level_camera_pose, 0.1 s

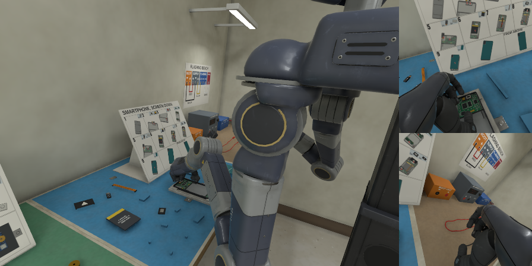R 216 314 1031, -15 94 30, -29 -33 90, 22, tips 17 21 106, 17 72 108, 6 44 75, -10 40 66, -21 39 60. L -16 393 724, 19 89 41, 90 0 -43, 22, tips 16 -21 107, 17 -73 108, 6 -44 74, -10 -40 66, -21 -39 59. Base. Camera 434, 2 28 96, 100 -8 0
R554578508485594530471467590022t500500500i500500500m500500500r500500500l500500500 L496598431519589541590500457022t500500500i500500500m500500500r500500500l500500500 B500500500

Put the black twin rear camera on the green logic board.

R554578508485594530471466590022 L491596429511592538593504463015t501496500i501504500m500500499
